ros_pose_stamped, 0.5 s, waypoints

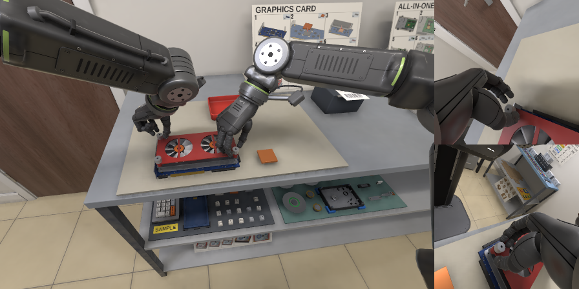R 439 -95 65, 0 0 -100, -49 87 0, 23, tips 12 22 105, 20 57 106, 5 57 105, -8 34 55, -18 33 49. L 516 84 66, 0 0 -100, -61 -79 0, 22, tips 13 -21 104, 20 -56 105, 5 -56 105, -8 -33 55, -18 -33 50. Base. Camera 135 -12 386, 70 -10 -71, -14 -99 0
right_pose: {position: {x: 0.4388, y: -0.0952, z: 0.0650}, orientation: {x: -0.255, y: 0.967, z: 0.000, w: 0.000}}
right_gripper: {position: 0.0228}
right_thumb: {thumb_x: 0.0121, thumb_y: 0.0216, thumb_z: 0.1048}
right_index: {index_x: 0.0199, index_y: 0.0570, index_z: 0.1055}
right_middle: {middle_x: 0.0051, middle_y: 0.0569, middle_z: 0.1053}
right_ring: {ring_x: -0.0080, ring_y: 0.0340, ring_z: 0.0553}
right_little: {little_x: -0.0183, little_y: 0.0333, little_z: 0.0495}
left_pose: {position: {x: 0.5160, y: 0.0839, z: 0.0663}, orientation: {x: -0.946, y: 0.323, z: -0.001, w: 0.000}}
left_gripper: {position: 0.0223}
left_thumb: {thumb_x: 0.0128, thumb_y: -0.0213, thumb_z: 0.1039}
left_index: {index_x: 0.0203, index_y: -0.0563, index_z: 0.1051}
left_middle: {middle_x: 0.0051, middle_y: -0.0562, middle_z: 0.1051}
left_ring: {ring_x: -0.0082, ring_y: -0.0334, ring_z: 0.0553}
left_little: {little_x: -0.0178, little_y: -0.0329, little_z: 0.0500}
base: {forward: 0.0000, left: 0.0000, turn_left: 0.000}

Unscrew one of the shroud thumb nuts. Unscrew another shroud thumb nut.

right_pose: {position: {x: 0.4380, y: -0.0952, z: 0.0659}, orientation: {x: 0.278, y: 0.960, z: -0.002, w: -0.002}}
right_gripper: {position: 0.0226}
right_thumb: {thumb_x: 0.0122, thumb_y: 0.0218, thumb_z: 0.1048}
right_index: {index_x: 0.0196, index_y: 0.0575, index_z: 0.1055}
right_middle: {middle_x: 0.0051, middle_y: 0.0571, middle_z: 0.1054}
right_ring: {ring_x: -0.0081, ring_y: 0.0341, ring_z: 0.0548}
right_little: {little_x: -0.0182, little_y: 0.0333, little_z: 0.0495}
left_pose: {position: {x: 0.5153, y: 0.0833, z: 0.0667}, orientation: {x: -0.646, y: 0.763, z: 0.002, w: -0.005}}
left_gripper: {position: 0.0217}
left_thumb: {thumb_x: 0.0130, thumb_y: -0.0221, thumb_z: 0.1049}
left_index: {index_x: 0.0203, index_y: -0.0557, index_z: 0.1053}
left_middle: {middle_x: 0.0051, middle_y: -0.0563, middle_z: 0.1051}
left_ring: {ring_x: -0.0082, ring_y: -0.0334, ring_z: 0.0554}
left_little: {little_x: -0.0177, little_y: -0.0329, little_z: 0.0498}
base: {forward: -0.0001, left: 0.0000, turn_left: 0.000}
